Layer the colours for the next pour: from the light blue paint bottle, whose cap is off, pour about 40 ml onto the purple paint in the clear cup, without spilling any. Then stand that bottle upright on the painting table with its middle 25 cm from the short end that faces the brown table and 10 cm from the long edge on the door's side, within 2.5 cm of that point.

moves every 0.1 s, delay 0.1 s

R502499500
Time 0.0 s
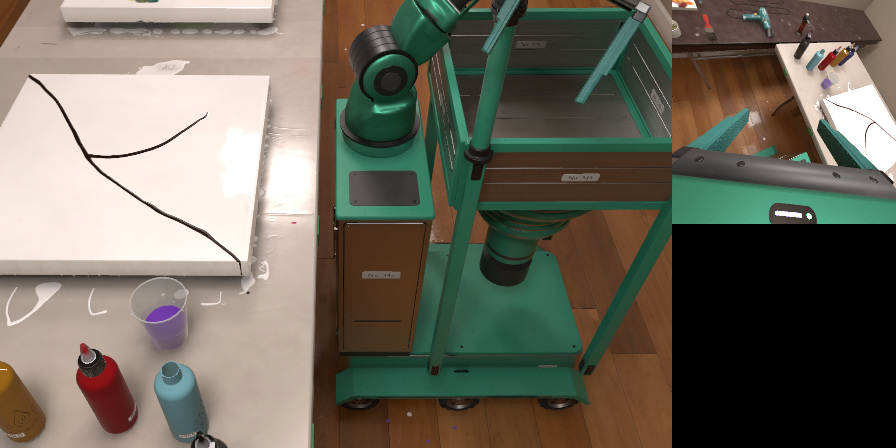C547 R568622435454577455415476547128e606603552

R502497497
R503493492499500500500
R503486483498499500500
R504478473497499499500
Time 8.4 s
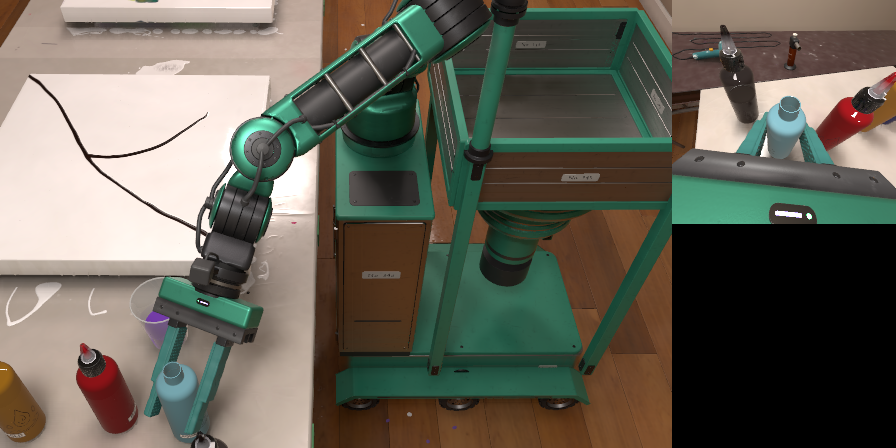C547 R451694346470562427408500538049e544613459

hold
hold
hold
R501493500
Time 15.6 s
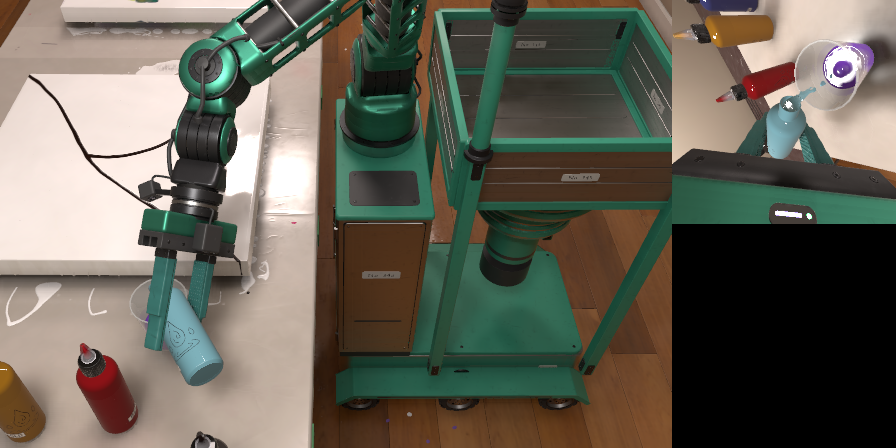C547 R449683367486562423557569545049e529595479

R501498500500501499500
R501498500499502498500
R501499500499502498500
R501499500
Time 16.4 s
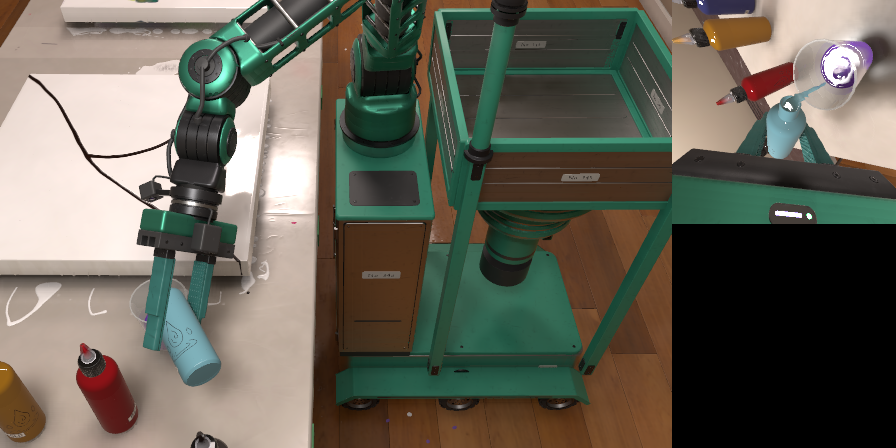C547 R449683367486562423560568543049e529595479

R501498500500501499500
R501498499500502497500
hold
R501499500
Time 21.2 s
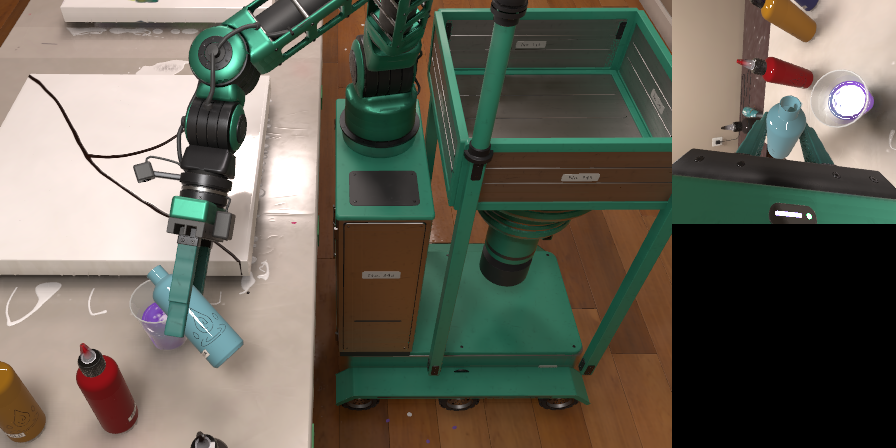C547 R452680372486562423496578563049e534593481

R502496505503488515500e491504494
R501496505503488515500e491505493
R503497503503488515500e494506491
R507498497503489516500e500507490
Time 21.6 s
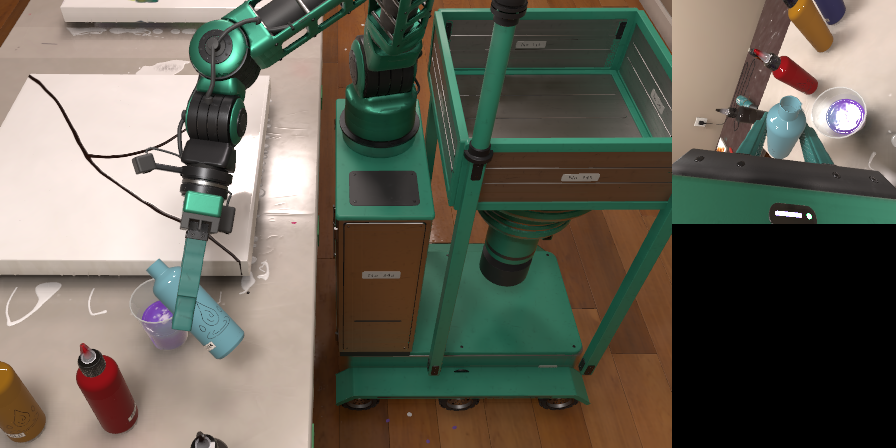C547 R452680373485562423472572563049e535593482

R512500491504491517500e506509488
R515500487504491517500e507507491
R516500485504491517500e502502497
R516500485505492517500e499501499
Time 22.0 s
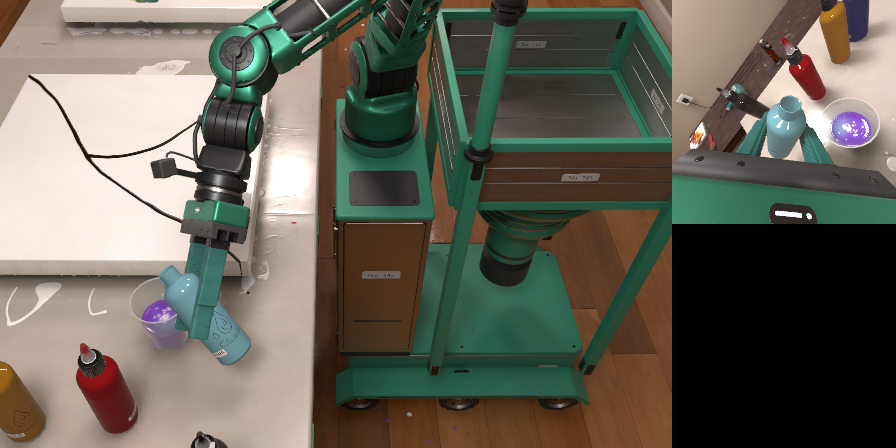C547 R457680369481562424445558560049e541593482

R516500485505492517500e499501499
R517500485505492517500e500503496
R515499485505492517500e499503496
R517500485506492516500e496502496
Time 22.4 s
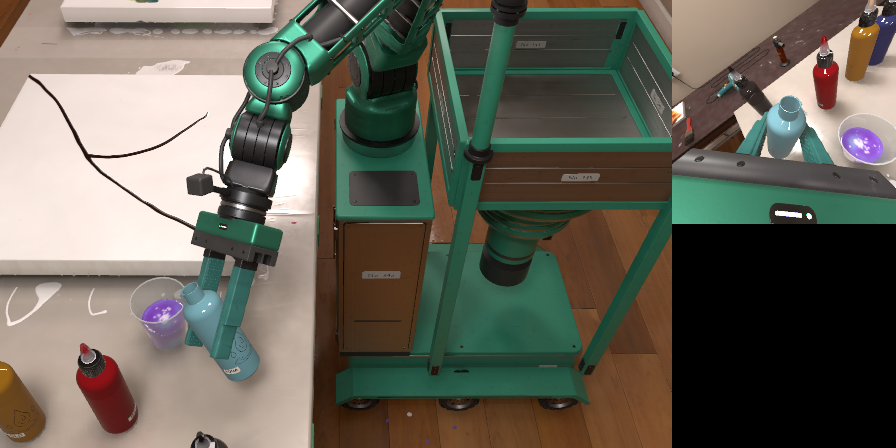C547 R462681363475562425428540557049e543592483

R515502487506492516500e492502496
R512508490506491516500e490503494
R509514492507491516500e489505490
R505519496507492515500e490507488
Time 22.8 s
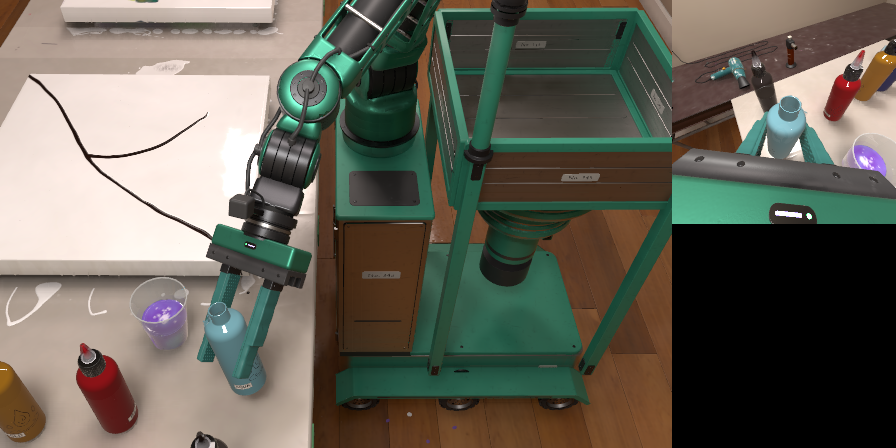C547 R467683359470561427415517549049e544592484

R504520498506494513500e489507487
R502518500503496507500e487506488
R502514500501499502500e488506489
R501509500e488505491
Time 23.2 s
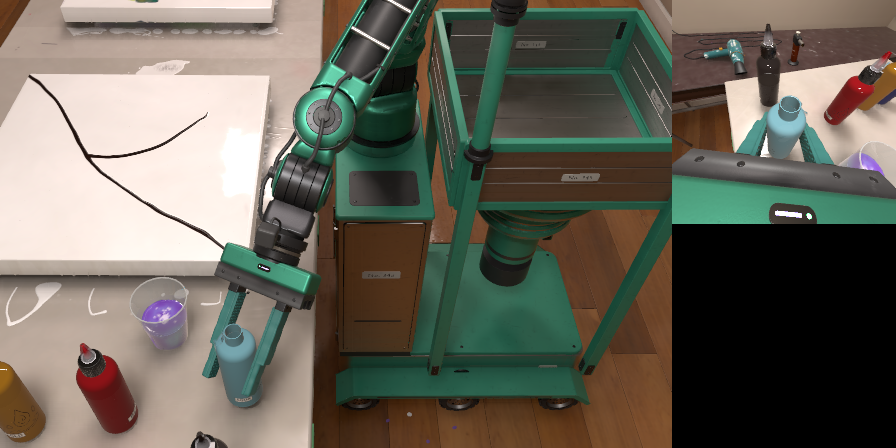C547 R468691358467561428410501543049e542593482

R502506500e488504493
Re489503494
hold
hold
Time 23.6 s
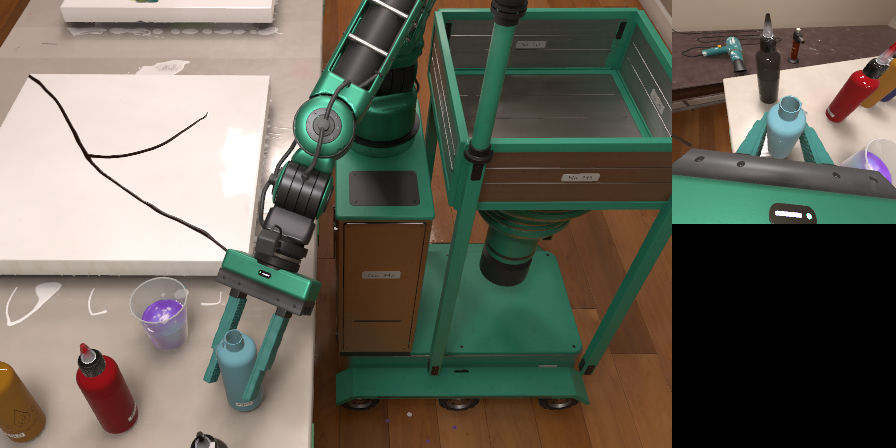C547 R468694358466562429410501544049e541594481

hold
R501498500501500501500
hold
hold
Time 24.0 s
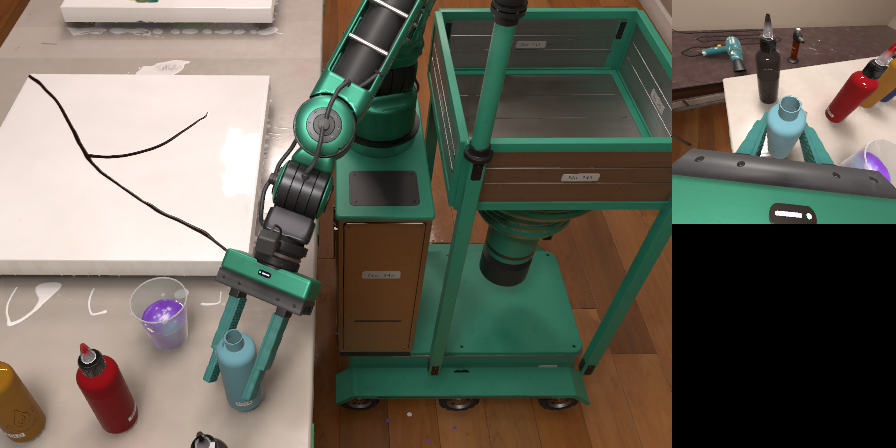C547 R468693357466562429410500543049e541594481

hold
hold
hold
hold
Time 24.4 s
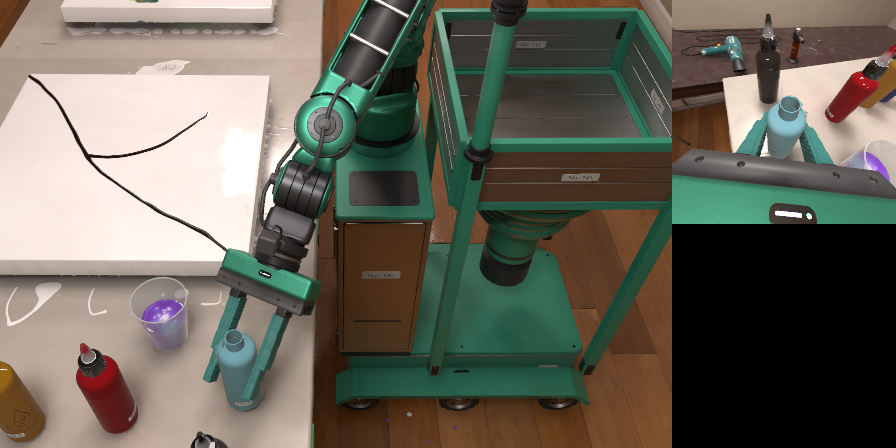C547 R468693358466562429410500544049e541594481

hold
hold
hold
R502500500500500500539
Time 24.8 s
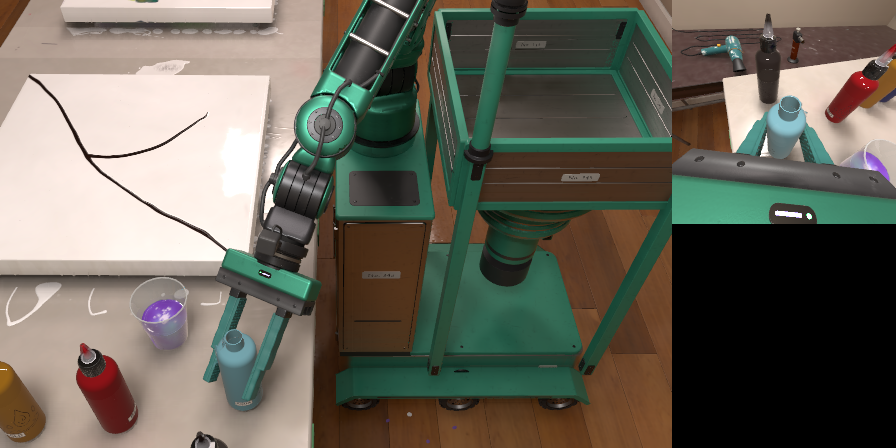C547 R468693358466562429410500544049e541594481

hold
hold
hold
R501499500
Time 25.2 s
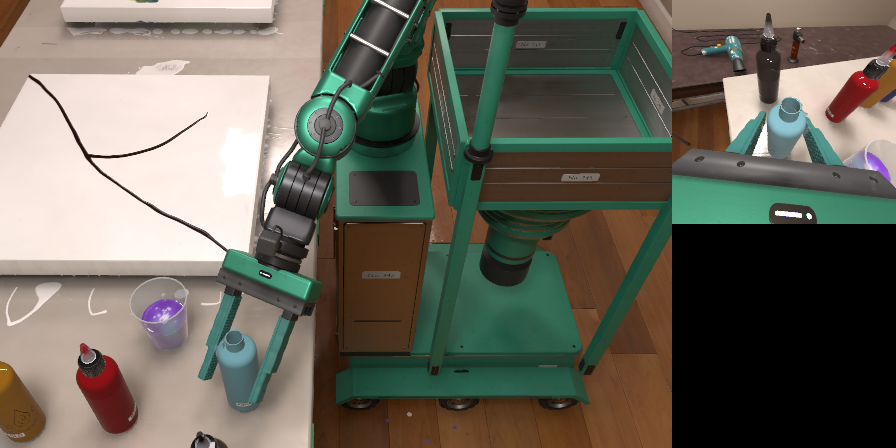C547 R468694358466562429410500544082e541594481

hold
R502496503
R505491507e501499501
R509481515e510495509
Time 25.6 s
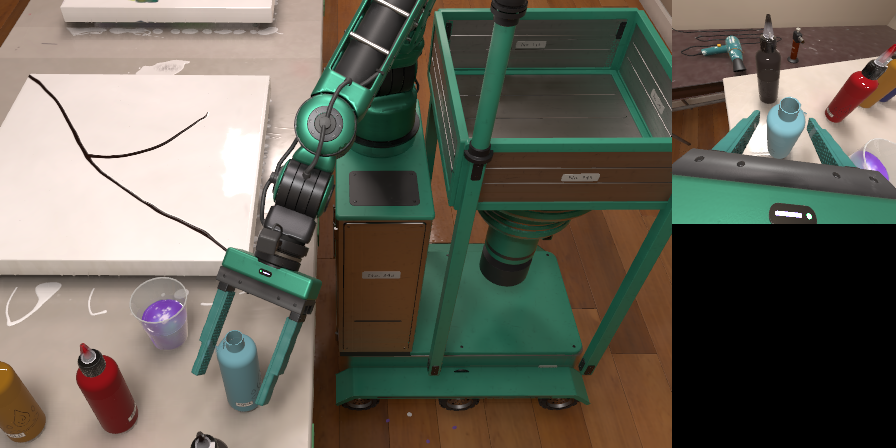C547 R468693358466562429410500544088e541593481

R514470522e517491518
R515458526e519488526
R515455525e512486530
R512459520500500500500
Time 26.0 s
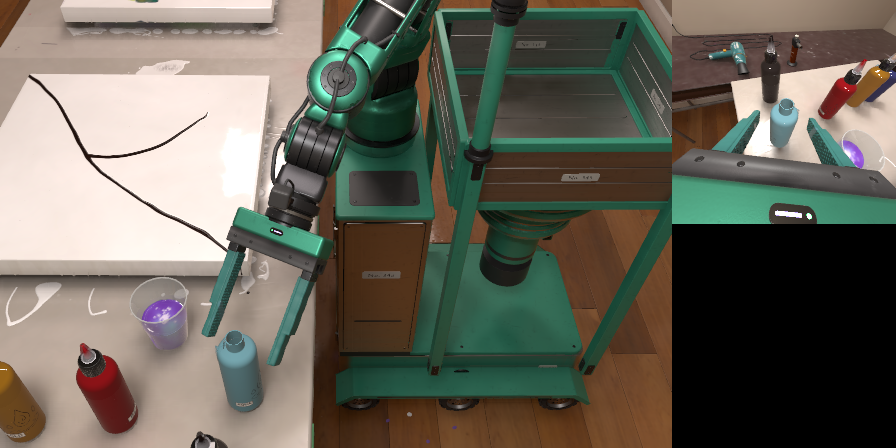C547 R473680367466562429410500543088e549589491

R508471514
R505483507
R503492503
hold
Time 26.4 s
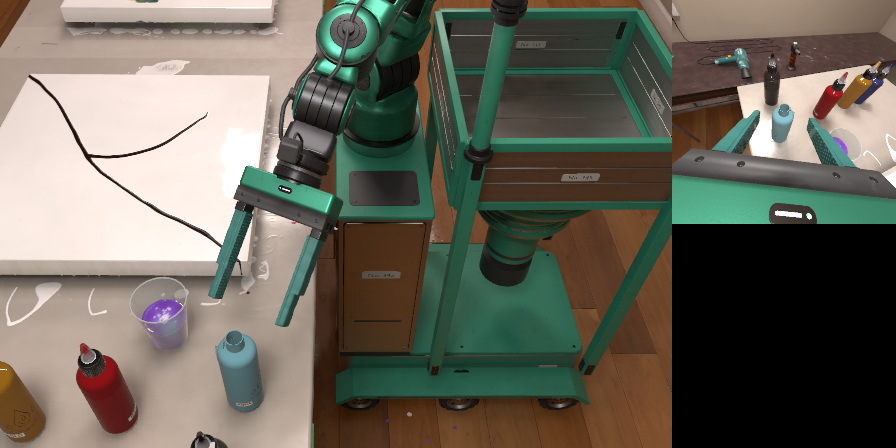C547 R475669373466562429410501543088e550583504

hold
hold
hold
hold
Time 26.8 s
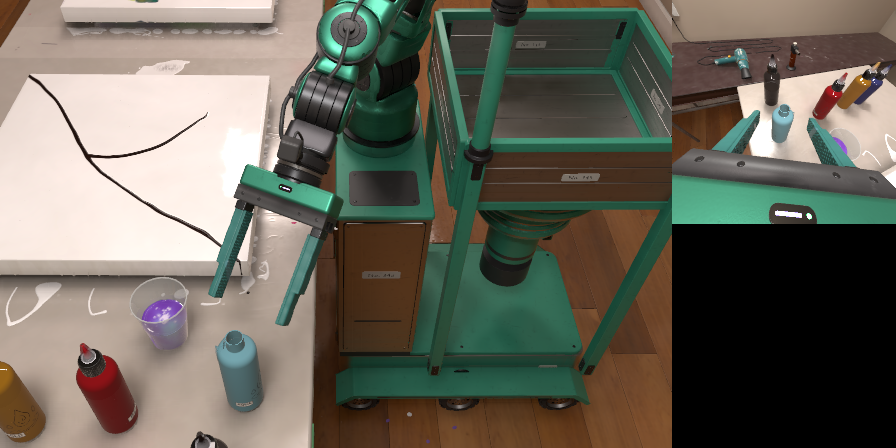C547 R475669373466562429410501543088e550583504

R502500500
hold
hold
hold
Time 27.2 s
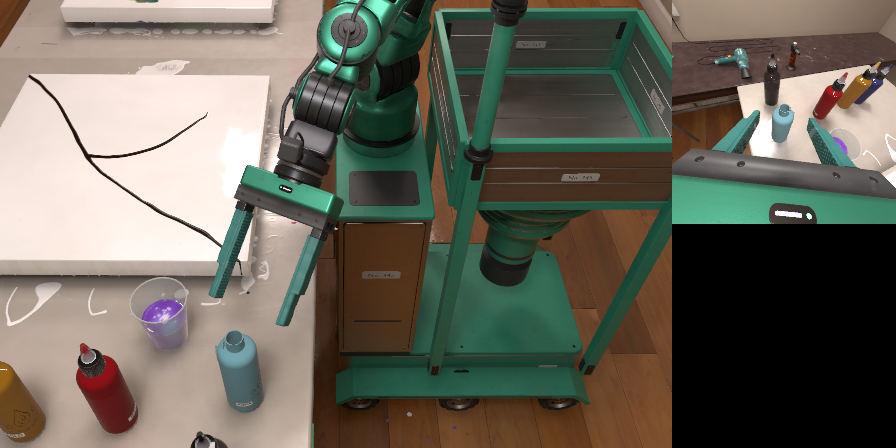C547 R475669373466562429410501543088e550583504

hold
hold
hold
hold
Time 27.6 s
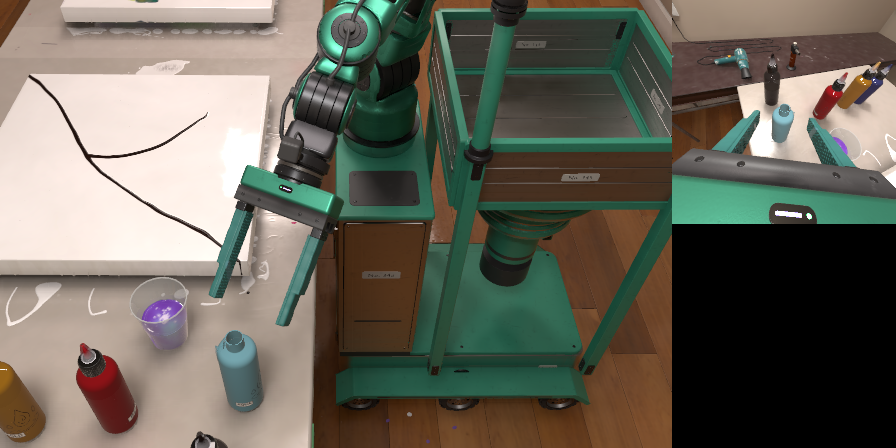C547 R475669373466562429410501543088e550583504

hold
hold
hold
hold
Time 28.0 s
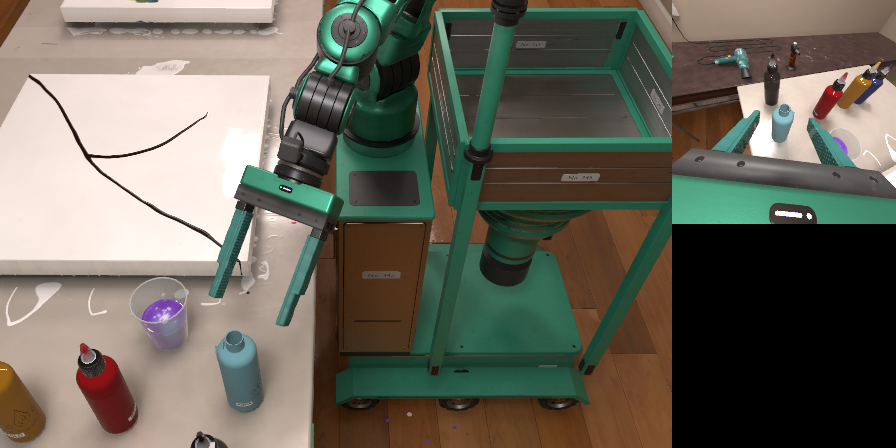C547 R475669373466562429410501543088e550583504

hold
hold
hold
hold
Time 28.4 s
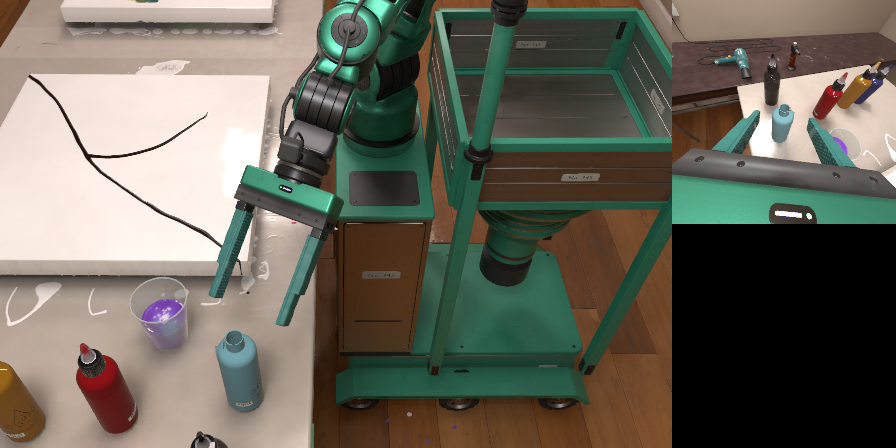C547 R475669373466562429410501543088e550583504

hold
hold
hold
hold
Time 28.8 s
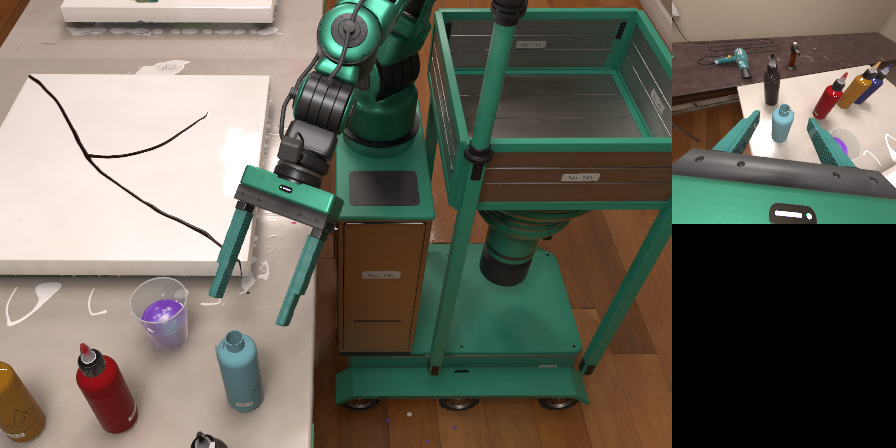C547 R475669373466562429410501543088e550583504

hold
hold
hold
hold
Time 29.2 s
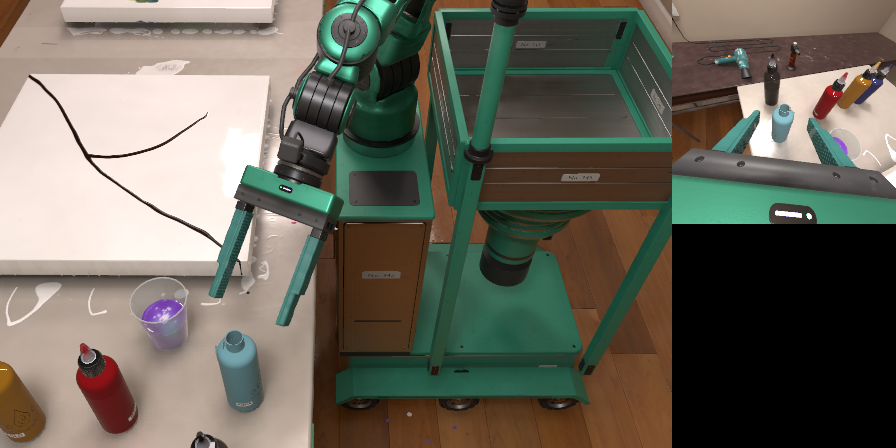C547 R475669373466562429410501543088e550583504

hold
hold
hold
hold
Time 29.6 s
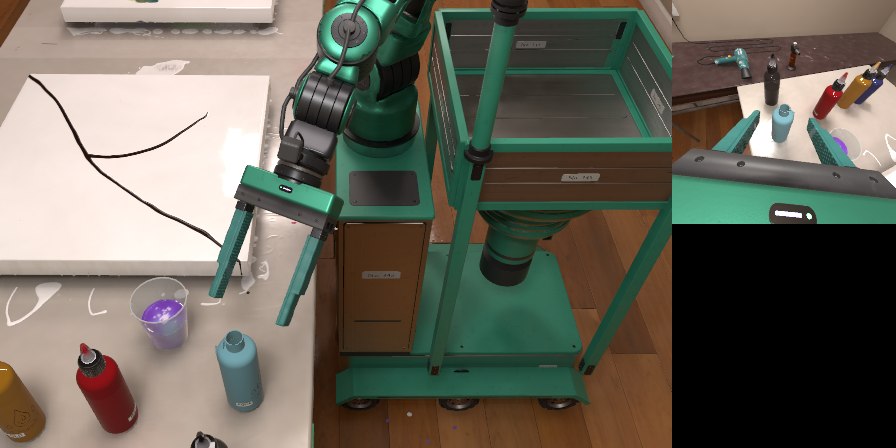C547 R475669373466562429410501543088e550583504

hold
hold
hold
hold
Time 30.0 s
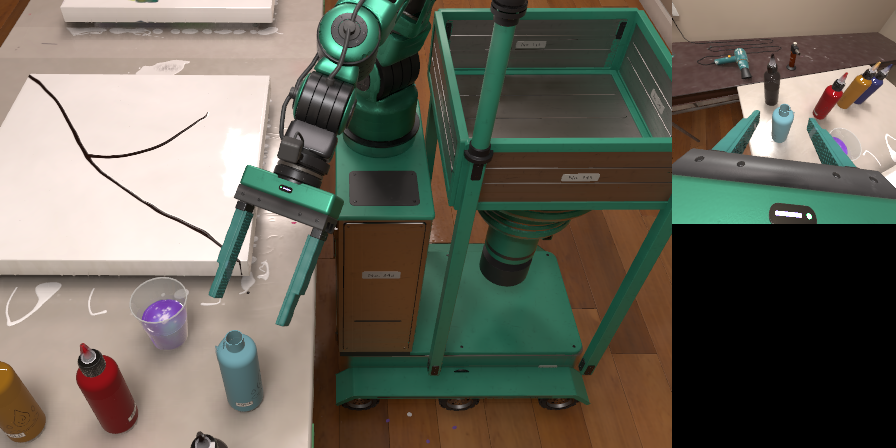C547 R475669373466562429410501543088e550583504

done
